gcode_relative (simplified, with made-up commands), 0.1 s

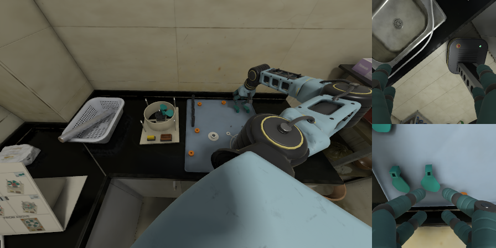R 254 -714 90, 19 -23 -96, 78 63 1, 21, tips 18 -19 131, 19 19 131, -19 19 131, -19 -19 131. L 230 391 330, 0 0 -100, 0 -100 0, 112, tips 19 66 131, 19 -66 131, -19 -66 131, -19 66 131. Base. Head -48 51. Camera 101 -57 597, 42 -46 -78, -74 -67 0

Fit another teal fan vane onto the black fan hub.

T1 G91 G1 X0.1 Y-0.3 Z-3.3 A0.5 B-0.1 C0.4 S21.6
